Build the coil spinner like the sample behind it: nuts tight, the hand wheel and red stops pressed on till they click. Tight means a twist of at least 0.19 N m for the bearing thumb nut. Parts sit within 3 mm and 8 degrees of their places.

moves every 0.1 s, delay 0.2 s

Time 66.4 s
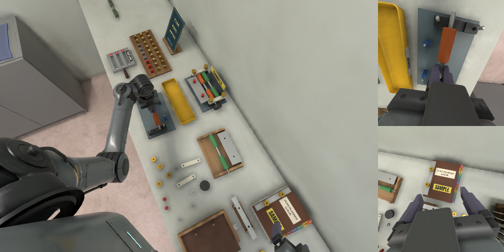C568 R587678220538582543575500434094e495641147 L455711354500600500407500462011e438650273 E542569

hold
hold
L500503500
L500507500
L499510500
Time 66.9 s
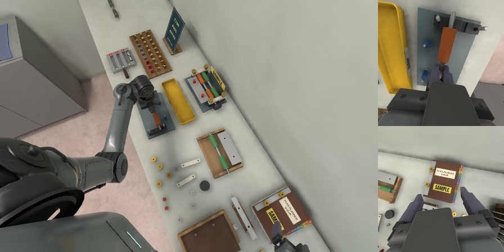C568 R587678220538582543575500434094e495641147 L455711354500600500407500462011e437650272 E542569

L500511501
L500509501
L500507500
hold
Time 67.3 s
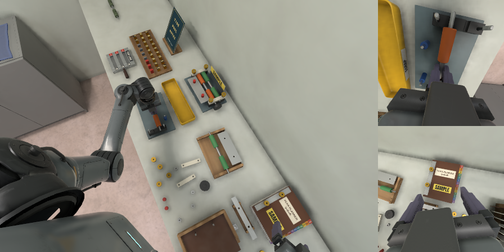C568 R586678220538582543575500434094e495641147 L455716354500600500407500462011e433650274 E542569

hold
L500500499
L500496499500500501500
L500493500
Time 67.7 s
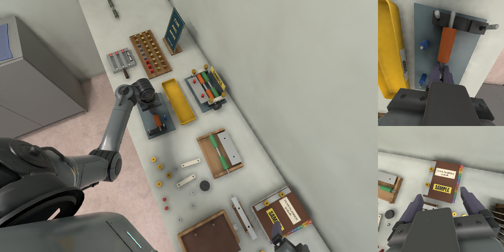C568 R587678220538582543575500434094e495641147 L455717354500600500407500462011e432649274 E542569

L500492501
L500495501
hold
hold
